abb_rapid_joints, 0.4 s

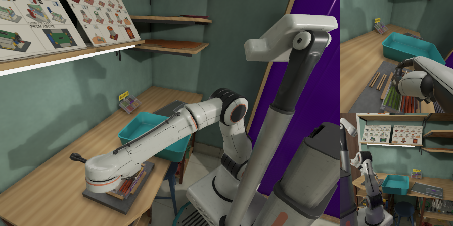R joints -80 20 93 -73 107 119, 321 483 70, 31 16 -94, 53 -85 3, 0, tips 46 111 134, 41 156 172, 8 57 91, -14 54 84, -31 53 78. Torso joints 316. Base. Camera -177 585 652, 69 -52 -49, -58 -81 4
MoveAbsJ [-80.1,19.6,93.0,-72.7,107.4,119.3], vmax, fine, tool0;
g_MoveTo 0.0;
Set_thumb [46.1,110.5,134.1];
Set_index [40.6,155.7,171.9];
Set_middle [7.6,57.1,90.9];
Set_ring [-14.2,53.7,83.5];
Set_little [-31.1,52.9,77.7];
Set_torso [316.2];
Set_base [0.0,0.0,0.0];

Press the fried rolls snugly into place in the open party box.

MoveAbsJ [-81.0,23.4,89.7,-74.1,111.1,121.9], vmax, fine, tool0;
Set_thumb [46.4,110.5,133.8];
Set_index [40.5,155.5,172.3];
Set_middle [7.6,57.4,91.1];
Set_ring [-14.0,53.4,83.2];
Set_little [-30.8,52.9,77.6];
